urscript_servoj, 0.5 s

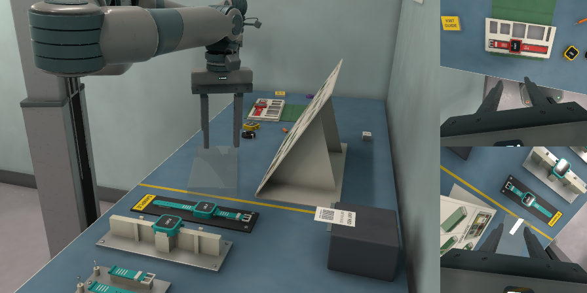R joints 67 82 -71 135 -95 90 -42, 392 -410 136, -1 0 -100, -100 -8 1, 57. L joints 63 58 -61 128 82 -103 65, 470 301 134, -1 0 -100, -1 -100 0, 60. Torso joints 691. Base. Camera 362 -1267 472, 3 93 -38, 100 -3 -1
servoj([1.1669, 1.4225, -1.2327, 2.3542, -1.6526, 1.5690, -0.7291]) # right
rq_move(141) # right
servoj([1.0926, 1.0089, -1.0636, 2.2284, 1.4322, -1.7952, 1.1317]) # left
rq_move(135) # left
set_torso([0.691])
set_base([0.000, 0.000, 0.0000])

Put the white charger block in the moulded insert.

servoj([1.1669, 1.4225, -1.2324, 2.3552, -1.6526, 1.5691, -0.7282]) # right
set_base([0.008, -0.015, -0.2654])
